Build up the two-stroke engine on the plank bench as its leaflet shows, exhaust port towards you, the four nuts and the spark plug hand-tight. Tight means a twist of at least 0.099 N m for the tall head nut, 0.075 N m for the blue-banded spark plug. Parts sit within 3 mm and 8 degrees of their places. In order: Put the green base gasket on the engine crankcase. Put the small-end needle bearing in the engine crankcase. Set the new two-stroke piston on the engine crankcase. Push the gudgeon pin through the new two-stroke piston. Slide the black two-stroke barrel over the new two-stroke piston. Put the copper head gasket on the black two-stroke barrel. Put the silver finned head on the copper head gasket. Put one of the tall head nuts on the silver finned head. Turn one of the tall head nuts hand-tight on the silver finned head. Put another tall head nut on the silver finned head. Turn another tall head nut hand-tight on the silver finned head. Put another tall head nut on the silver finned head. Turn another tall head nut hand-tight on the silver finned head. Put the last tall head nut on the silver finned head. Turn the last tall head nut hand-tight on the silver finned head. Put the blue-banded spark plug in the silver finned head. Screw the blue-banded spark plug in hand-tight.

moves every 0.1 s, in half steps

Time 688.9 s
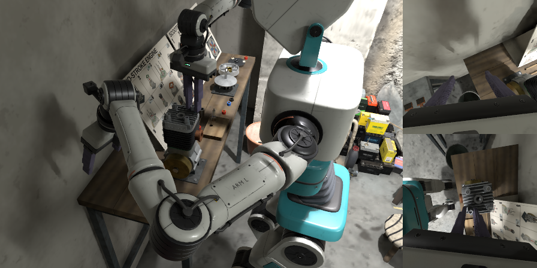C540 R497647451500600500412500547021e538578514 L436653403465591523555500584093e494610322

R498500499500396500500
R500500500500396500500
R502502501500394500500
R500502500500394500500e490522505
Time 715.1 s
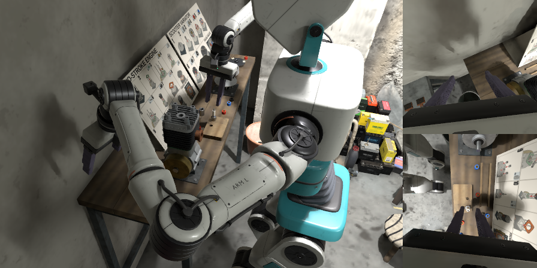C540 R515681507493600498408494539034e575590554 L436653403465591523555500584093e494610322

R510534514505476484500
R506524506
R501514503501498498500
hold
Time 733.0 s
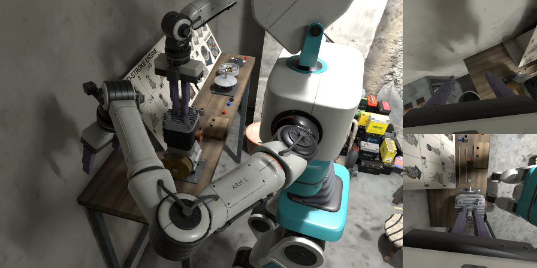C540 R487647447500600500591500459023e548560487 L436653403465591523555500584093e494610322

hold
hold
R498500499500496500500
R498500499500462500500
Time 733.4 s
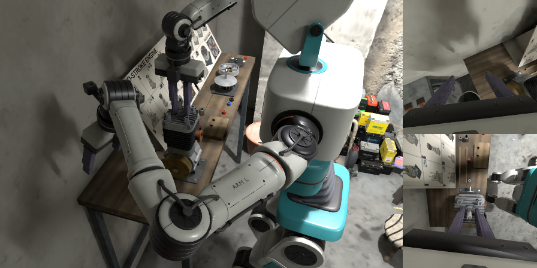C540 R488647446500600500593500464029e548560487 L436653403465591523555500584093e494610322

R500500500500422500500
R500500500498400499500
R500500500500396500500
R500500500500396500500
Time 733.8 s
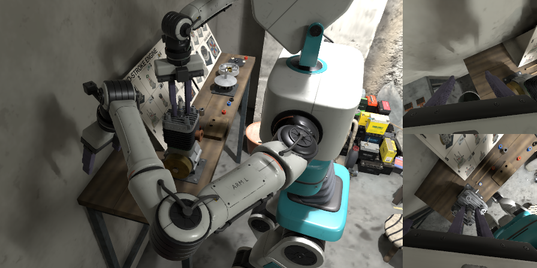C540 R488647446500600500593500537029e544564494 L436653403465591523555500584093e494610322

R500500500500394500500
R499500502500394500500e483522523
R500500500500396500500
R501500498500396500500
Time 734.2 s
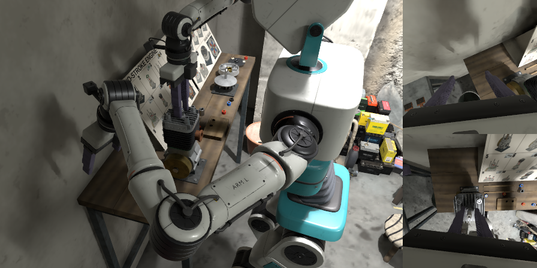C540 R488647446500600500538500593029e540569499 L436653403465591523555500584093e494610322

R500500500500394500500
R500500500500394500500
R500500500500396500500e487524513
R500502500501396498500
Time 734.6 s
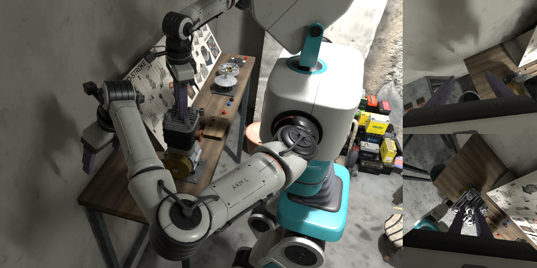C540 R488647447500600500459500591029e537575503 L436653403465591523555500584093e494610322

R500500500501394498500
R500500500500394500500
R500500500500396500500e489520510
R500500500500396500500
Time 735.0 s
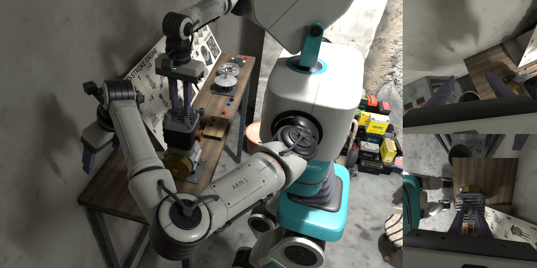C540 R488647446500600501406500534029e534581506 L436653403465591523555500584093e494610322

R498500499498396499500
R500502500501394498500
R500500500500394500500
R501500498500396500500e493516503
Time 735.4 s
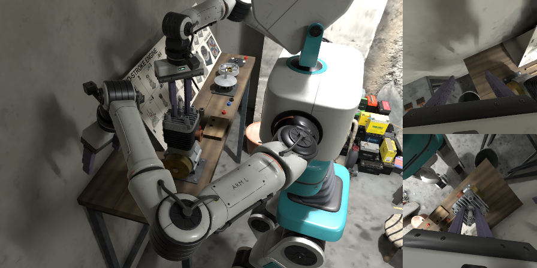C540 R488647446500600500411500455029e531586507 L436653403465591523555500584093e494610322

R499500502500396500500
R500500500501394498500
R500500500501394498500
R500502500500394500500
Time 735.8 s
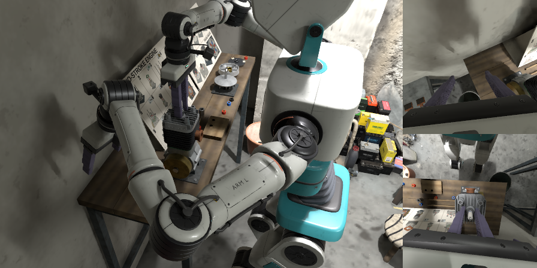C540 R488647446500600500471500404029e529591508 L436653403465591523555500584093e494610322

R500500500500398500500
R500500500500432500500
R500500500500474500500
hold
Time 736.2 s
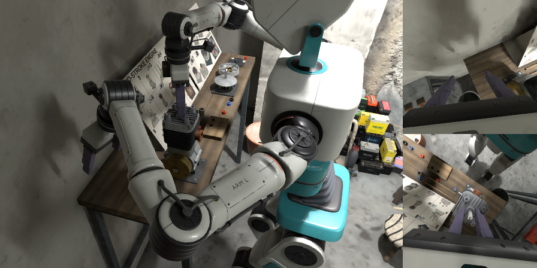C540 R488647447500600500511500401029e528594508 L436653403465591523555500584093e494610322

R500500500500500500470
hold
hold
hold
hold
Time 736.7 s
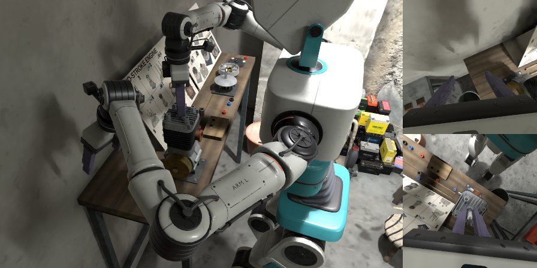C540 R488647446500600500511500401019e528594508 L436653403465591523555500584093e494610322

hold
R500500500502504501500
R500500500502538501500e506486499
R499500502500580500500
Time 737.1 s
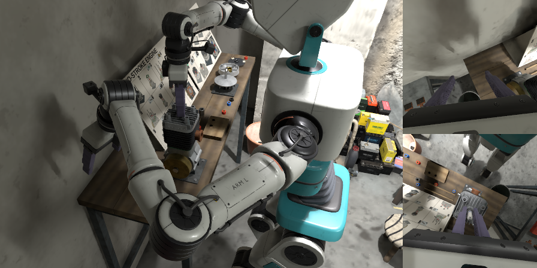C540 R488647446500600500490500400019e529592508 L436653403465591523555500584093e494610323

R501500503500602500500
R501500503502608501500
R501500503500610500500
R501500503500610500500e511474497
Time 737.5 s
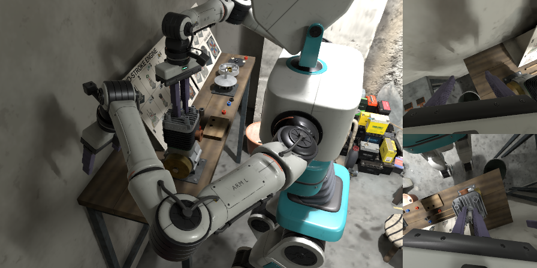C540 R487647446500600500420500439019e530589508 L436653403465591523555500584093e494610322

R501500503500608500500
R502500504500608500500
R502500504501610498500
R502500504501610498500
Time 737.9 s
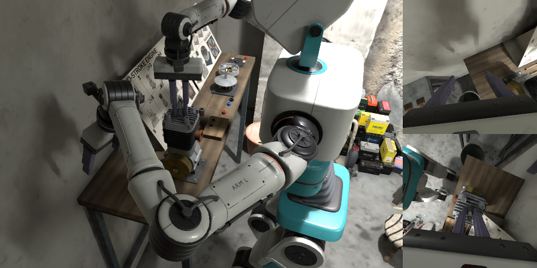C540 R487647446500600500402500518019e532584506 L436653403465591523555500584093e494610322

R504500505500608500500e514472492
R504500505501608498500
R504500505501608498500
R505500503501608498500
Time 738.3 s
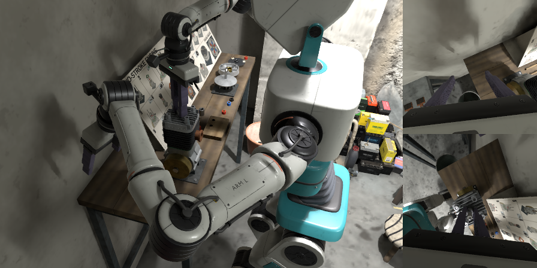C540 R487647446500600500447500584019e535578505 L436653403465591523555500584093e494610322

R505500503501610498500
R505500503501610498500e518468483
R506500501501608498500
R506500501501608498500
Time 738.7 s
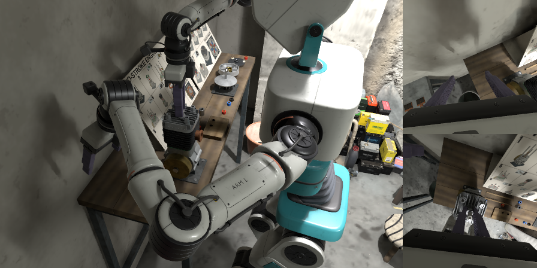C540 R487647446500600500527500596019e538572501 L436653403465591523555500584093e494610323

R506500501501608498500
R506500501500608500500
R506500501500608500500
R506500499500608500500e522472469
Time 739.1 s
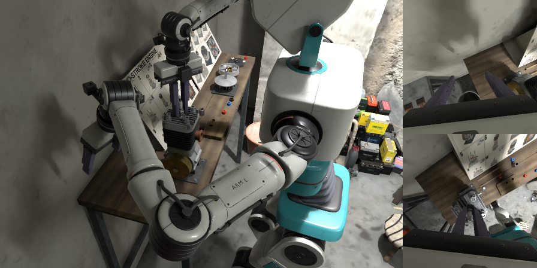C540 R487647447500600500589500545019e542567497 L436653403465591523555500584093e494610322

R506500499500608500500
R506500499500608500500
R504502500500610500500
R503502499500606500500
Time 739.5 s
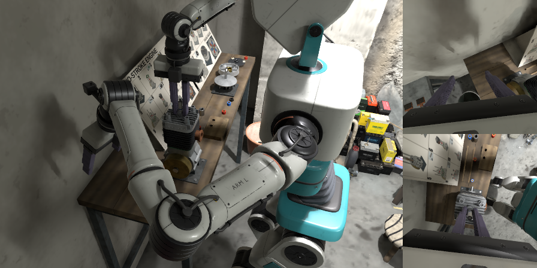C540 R487647447500600500594500465019e547561489 L436653403465591523555500584093e494610322

R503500499500570500500
R503500499500528500500
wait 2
R503500499500498500510
hold
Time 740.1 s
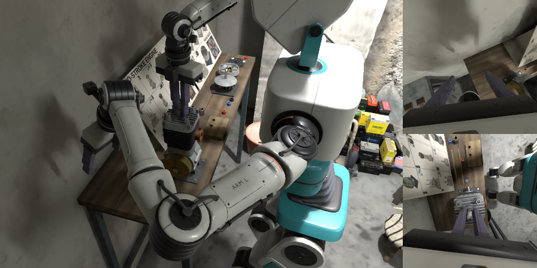C540 R487647446500600500584500445019e548560486 L436653403465591523555500584093e494610322

hold
hold
hold
hold
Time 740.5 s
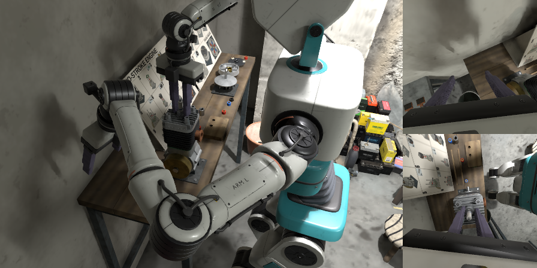C540 R488647446500600500584500445029e548560486 L436653403465591523555500584093e494610322

R497500501500496500500
R500500500500464500500
R500500500500422500500
R500502500500400500500
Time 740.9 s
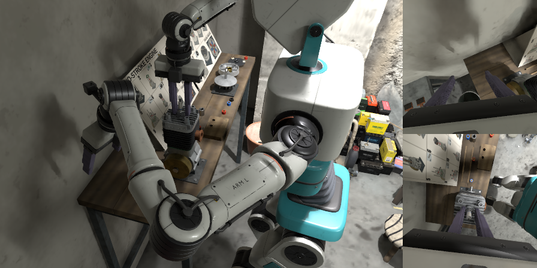C540 R488647446500600500598500482029e547561489 L436653403465591523555500584093e494610322

R498500499500396500500e482518529
R500500500500396500500
R500500500500394500500
R502500501501394498500
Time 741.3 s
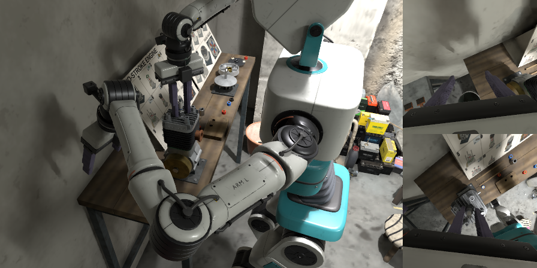C540 R488647446500600500581500559029e542566496 L436653403465591523555500584093e494610322

R500500500500396500500
R498500499500396500500
R500500500500394500500e485524517
R500500500500394500500
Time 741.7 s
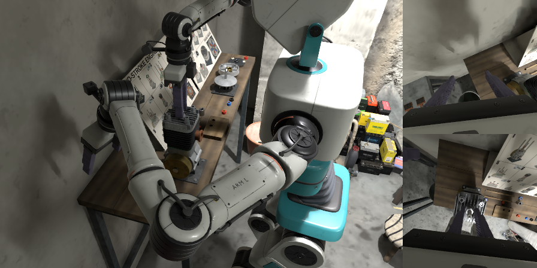C540 R488647446500600500514500599029e539572501 L436653403465591523555500584093e494610322

R500502500500396500500
R500500500501396498500
R500500500501396498500
R500500500500394500500e488520511
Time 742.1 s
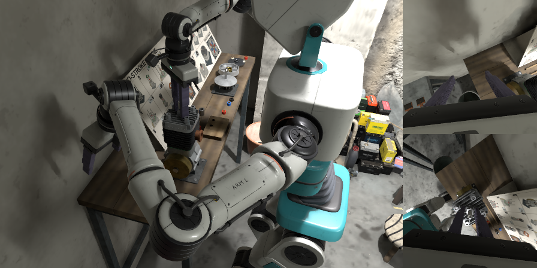C540 R488647446500600501439500579029e535578504 L436653403465591523555500584093e494610322

R500502500498394499500
R500502500498396499500
R500500500500396500500
R500500500500394500500
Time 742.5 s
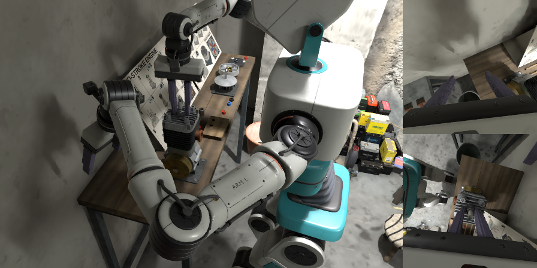C540 R488647446500600500401500510029e532583507 L436653403465591523555500584093e494610322

R500500500500394500500
R500500500500396500500e493516503
R500500500500396500500
R500500500501394498500
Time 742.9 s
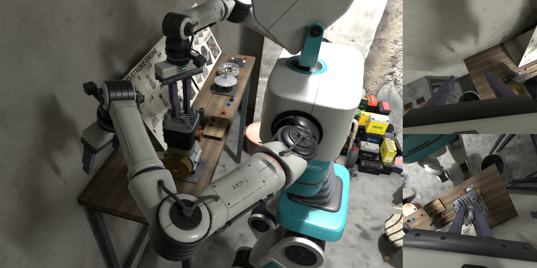C540 R488647446500600500424500435029e531588508 L436653403465591523555500584093e494610322

R500500500500394500500
R501500498500396500500
R500500500502398501500
R500500500502430501500
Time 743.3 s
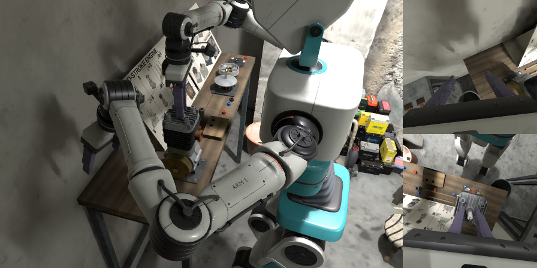C540 R488647446500600500489500401029e529592508 L436653403465591523555500584093e494610322

hold
R500500500500496500500
R500502500500500500470
hold
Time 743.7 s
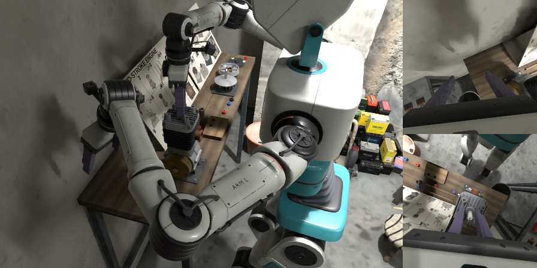C540 R488647446500600500495500400029e528593508 L436653403465591523555500584093e494610322

hold
hold
hold
hold
